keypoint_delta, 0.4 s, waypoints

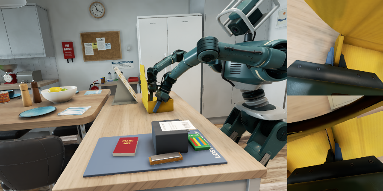R 36 310 1145, -9 100 0, -5 0 100, 2. L 47 308 920, -48 87 -8, -15 0 99, 10. Base. Camera 328, -1 23 97, 100 6 0

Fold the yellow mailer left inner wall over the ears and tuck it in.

R499502498501500507501500498 L501525501498498495497498504 B500500500
